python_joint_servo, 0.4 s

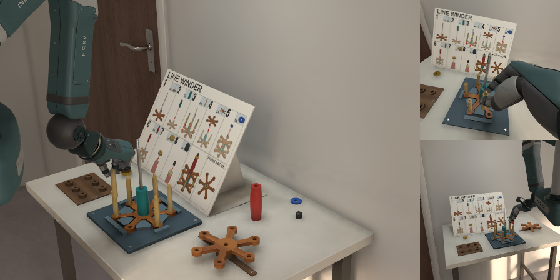R joints -40 52 143 -62 45, 344 282 927, -5 52 -85, 100 9 0, 2, tips 15 32 124, 16 54 126, 6 45 63. Torso joints 786. Camera 184 -971 1538, 28 87 -40, 95 -31 -3
arm.servo_j([-0.694, 0.907, 2.490, -1.077, 0.793])
arm.gripper.move(0.002)
arm.move_thumb(0.015, 0.032, 0.124)
arm.move_index(0.016, 0.054, 0.126)
arm.move_middle(0.006, 0.045, 0.063)
torso.move(0.786)

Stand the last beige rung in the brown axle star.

arm.servo_j([-0.623, 1.119, 2.361, -1.160, 0.783])
arm.gripper.move(0.000)
arm.move_thumb(0.016, 0.044, 0.121)
arm.move_index(0.019, 0.043, 0.121)
